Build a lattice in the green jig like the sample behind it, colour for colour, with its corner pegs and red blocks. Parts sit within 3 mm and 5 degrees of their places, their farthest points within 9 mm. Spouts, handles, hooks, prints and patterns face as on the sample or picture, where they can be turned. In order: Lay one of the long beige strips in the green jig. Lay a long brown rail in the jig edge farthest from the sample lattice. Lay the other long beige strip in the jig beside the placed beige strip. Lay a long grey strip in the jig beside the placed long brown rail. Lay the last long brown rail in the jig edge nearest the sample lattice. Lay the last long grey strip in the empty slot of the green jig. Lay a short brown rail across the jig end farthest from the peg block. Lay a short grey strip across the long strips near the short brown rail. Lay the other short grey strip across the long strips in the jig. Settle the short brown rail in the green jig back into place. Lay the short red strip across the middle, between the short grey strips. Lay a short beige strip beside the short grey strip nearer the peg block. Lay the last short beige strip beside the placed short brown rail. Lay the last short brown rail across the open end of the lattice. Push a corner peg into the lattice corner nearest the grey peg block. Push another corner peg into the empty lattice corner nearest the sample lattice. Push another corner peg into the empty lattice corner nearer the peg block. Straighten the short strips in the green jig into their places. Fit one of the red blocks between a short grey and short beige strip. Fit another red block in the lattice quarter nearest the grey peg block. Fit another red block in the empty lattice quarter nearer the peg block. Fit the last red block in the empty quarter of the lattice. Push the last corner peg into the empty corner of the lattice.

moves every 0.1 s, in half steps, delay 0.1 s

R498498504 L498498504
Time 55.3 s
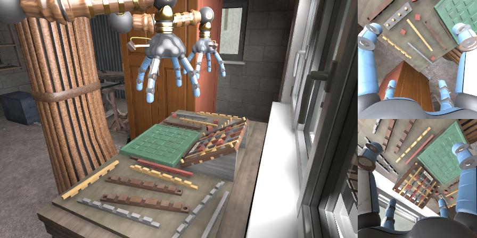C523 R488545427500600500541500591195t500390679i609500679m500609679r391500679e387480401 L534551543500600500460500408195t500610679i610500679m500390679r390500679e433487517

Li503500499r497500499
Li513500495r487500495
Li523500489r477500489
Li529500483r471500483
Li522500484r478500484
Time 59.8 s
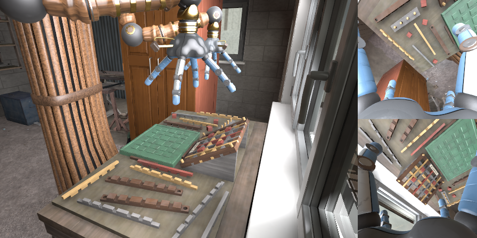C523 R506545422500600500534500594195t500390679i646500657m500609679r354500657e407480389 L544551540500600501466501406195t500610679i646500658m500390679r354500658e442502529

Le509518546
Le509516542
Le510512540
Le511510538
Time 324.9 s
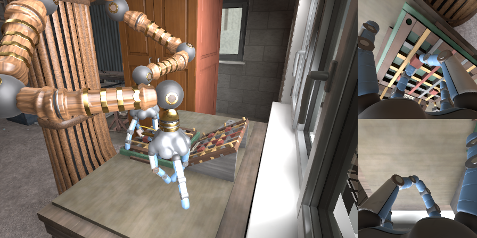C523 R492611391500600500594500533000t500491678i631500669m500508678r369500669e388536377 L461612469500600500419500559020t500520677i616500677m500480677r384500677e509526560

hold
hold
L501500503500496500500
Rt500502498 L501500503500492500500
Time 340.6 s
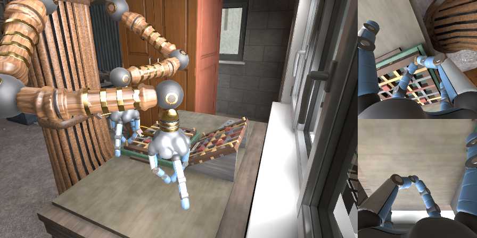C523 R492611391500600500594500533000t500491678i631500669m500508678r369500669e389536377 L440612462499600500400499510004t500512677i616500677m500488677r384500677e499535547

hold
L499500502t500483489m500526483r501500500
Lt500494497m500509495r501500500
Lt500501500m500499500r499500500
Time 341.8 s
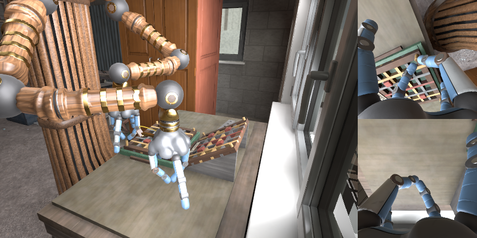C523 R492611391500600500594500533000t500491678i631500669m500508678r369500669e389536377 L439608461499600500400499510011t500515677i626500672m500485678r374500672e500534546

Rt500502499 Li514500489r485500489
Lt500498501i513500490m500501501r487500490
Lt500495500m500504500
Lt500495500m500505500
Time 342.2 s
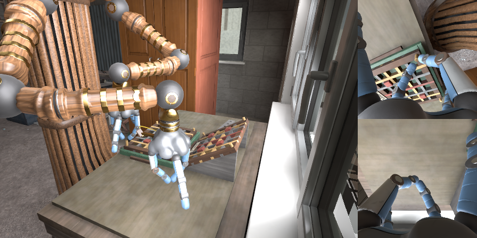C523 R492611391500600500594500533000t500491678i631500669m500508678r369500669e389535377 L439608461499600500400499510014t500516679i642500661m500483679r357500661e500534546

Lt500494500i501500499m500505500
Lt500495500m500505500
Lt500495500m500505500
Lt500498499m500502499
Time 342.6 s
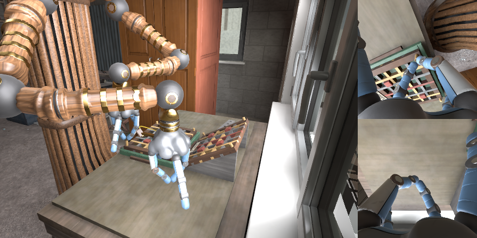C523 R492611391500600500594500533000t500491678i631500669m500508678r369500669e389536377 L439608461499600500400499510001t500509679i646500658m500489679r354500658e500534546

L498504504t500492495i497500502m500512493r502500501
L499512502t500483489i493500506m500524484r505500504
L499514502t500481488i492500506m500527481r508500506e499498497
L498514504t500488493i492500506m500518489r508500506
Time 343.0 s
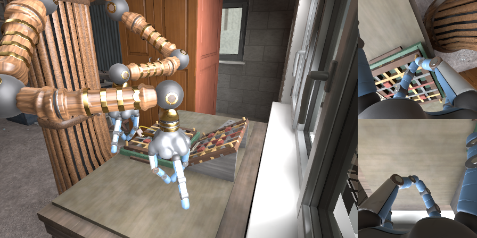C523 R492611391500600500594500533000t500491678i631500669m500508678r369500669e389536377 L439609461499600500400499510000t500506678i643500660m500492678r357500660e499534547

L501518503t500485491i492500506m500523485r508500506
L501520503t500484490i492500505m500524484r508500505
L499518502t500483489i492500505m500525483r508500505
L498518504t500482489i492500505m500526482r508500505
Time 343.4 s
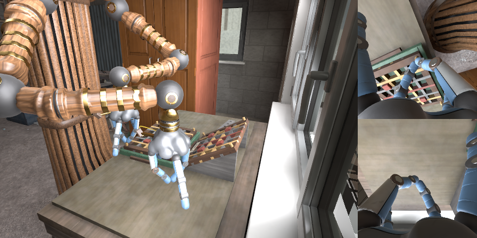C523 R492611391500600500594500533000t500491678i631500669m500508678r369500669e389535377 L439612461499600500400499510000t500506678i633500668m500492678r367500667e499534547

L498522504t500482488i494500504m500527481
L501526503t500481488i495500503m500528480r506500504
L501528503t500481487i496500502m500530479
Lt500480487m500531478r504500502
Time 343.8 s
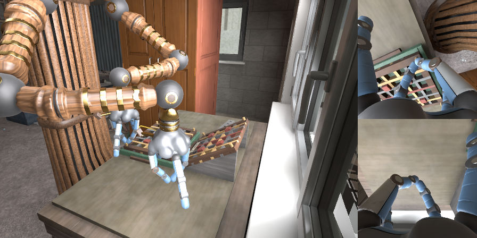C523 R492611391500600500594500533000t500491678i631500669m500508678r369500669e389535377 L439612461499600499400499510000t500505678i624500673m500492678r375500672e499535547

Lt500480486i497500501m500532477
Lt500479485i498500501m500533476r503500501
Rt500501499m500498499 L498524504m500532476
Rt500492501i504500497m500508501r496500498 L498510504t500493493i506500497m500517486r494500497
Rt500479502i510500493m500527503r490500493 L498490504t500518500i517500490m500487498r482500489e506492494
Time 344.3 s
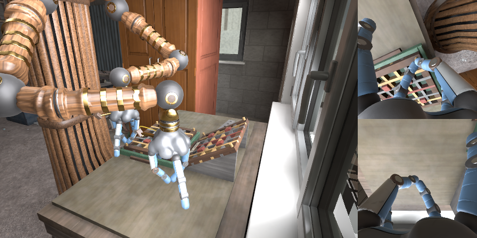C523 R492611391500600500594500533000t500490678i631500669m500508678r368500668e389535377 L439612461499600500400499510000t500505677i621500674m500492678r380500675e499535547

Rt500466502i513500490m500534502r487500490 L500456504t500537503i518500489m500471501r482500489e513480493
Rt500476499i510500492m500531500 L504422509t500534503i516500489m500465504r484500489e520470497
Rt500484498 L513412521t500522501i511500491m500473503r489500491e526466507
Rt500494499m500508499r498500498 L525416534r493500494e530466521
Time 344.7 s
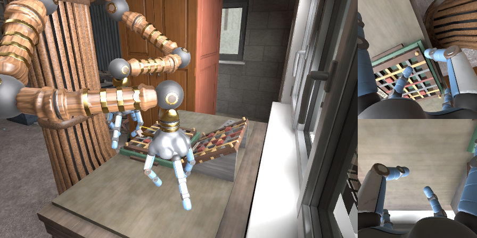C523 R492611390500600500594500533063t500459679i644500659m500541679r355500659e389536377 L440601462499600500400499510056t500540679i642500662m500464679r359500662e501532546

L537436548e533470543
L551458560i504500497e532476566
Rr498500498 L561478572e530480585
Rr497500497 L565492581i502500498e527482600
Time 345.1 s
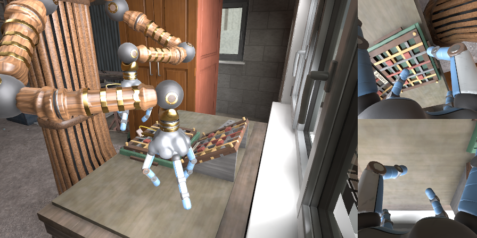C523 R492611391500600500594500533072t500454679i645500658m500546679r356500660e389536377 L450589473499600499400499510069t500545679i645500659m500456679r354500658e508525557

Rt500501500m500499500 L567498585e522482606
L568500583e518478608
L568500583503500499500e513472605
L568500583e507470607
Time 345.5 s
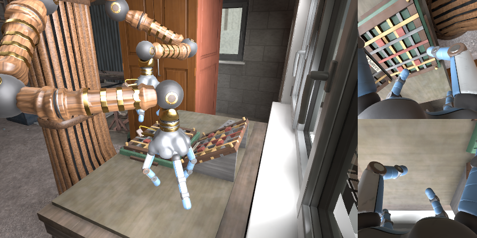C523 R492611391500600500594500533070t500455679i645500658m500545678r356500660e388536377 L465589491499600499400499510070t500545679i646500657m500455679r354500658e513521581

L568500583e500468607
L568500583e496466607
L568498583e490464604
L568498583e483464600
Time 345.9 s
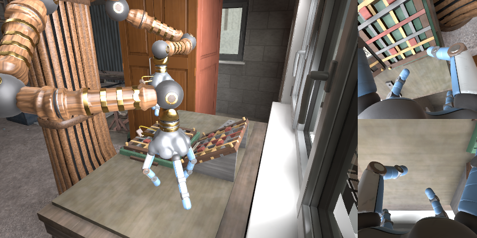C523 R492611391500600500594500533070t500455679i645500658m500545678r356500660e388536377 L482589512499600500400500510070t500545679i646500657m500455679r354500658e512512611

L568500583e478462598
L568500583e474462593
L568500583e470462587
L567500581e468464578
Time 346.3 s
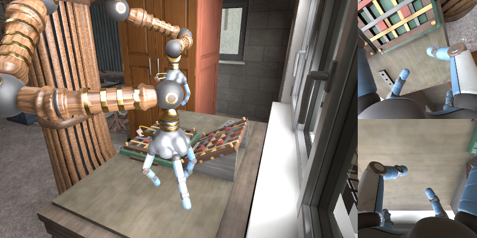C523 R492611391500600500594500533070t500455679i645500658m500545678r356500660e388535377 L495589528499600500400499510070t500545679i646500657m500455679r354500658e508506628

L562504578e468468569
L555508569e472474555
L539512549
L523516529
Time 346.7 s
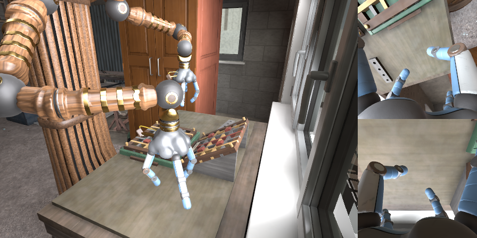C523 R492611391500600500594500533070t500455679i645500658m500545678r356500660e388536377 L508590544499600500400499510070t500545679i646500657m500455679r354500658e500499644

L509512512
hold
hold
L497498501
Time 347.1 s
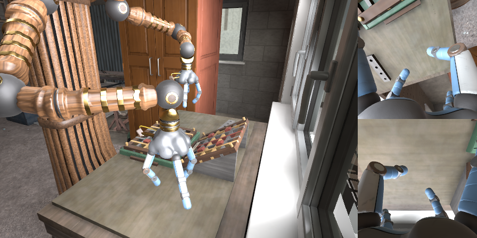C523 R492611391500600500594500533070t500455679i645500658m500545678r356500660e388535377 L510592546499600500400499510070t500545679i646500657m500455679r354500658e498499647

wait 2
R499498502
R498498504
hold
R499498502
